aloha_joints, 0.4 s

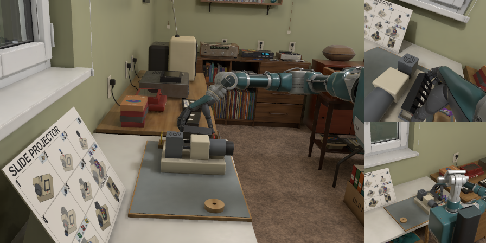R joints 63 66 -64 95 89 -49 18, 590 -244 121, -3 36 -93, 98 20 4, 96, tips 15 -15 122, 21 99 125, 4 99 125, -13 92 122, -27 92 108. Torso joints 575. Camera 460 1011 555, 14 -94 -31, -99 -16 4
[1.107, 1.160, -1.115, 1.666, 1.545, -0.857, 0.321, 1.00, 0.015, -0.015, 0.122, 0.021, 0.099, 0.125, 0.004, 0.099, 0.125, -0.013, 0.092, 0.122, -0.027, 0.092, 0.108, 0.575]

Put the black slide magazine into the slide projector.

[1.229, 1.113, -1.228, 1.808, 1.135, -1.044, 0.563, 0.87, 0.015, 0.015, 0.127, 0.020, 0.084, 0.126, 0.004, 0.087, 0.125, -0.013, 0.090, 0.122, -0.027, 0.092, 0.108, 0.575]
